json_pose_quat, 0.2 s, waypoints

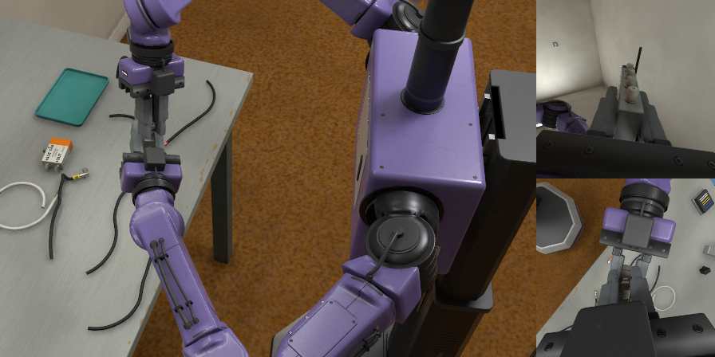R 484 32 1154, 1 35 -94, 73 64 24, 17. L 506 2 1109, 31 -95 0, 92 30 26, 24. Camera 231 833 2049, 4 -63 -78, -99 -11 4
{"right": {"position": [0.484, 0.032, 1.154], "rotation": [0.066, -0.392, -0.903, -0.163], "gripper": 0.017}, "left": {"position": [0.506, 0.002, 1.109], "rotation": [0.620, 0.487, 0.515, -0.337], "gripper": 0.024}}

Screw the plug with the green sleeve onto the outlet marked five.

{"right": {"position": [0.482, 0.032, 1.154], "rotation": [0.056, -0.140, -0.984, -0.090]}, "left": {"position": [0.505, 0.003, 1.109], "rotation": [0.621, 0.487, 0.513, -0.338], "gripper": 0.000}}
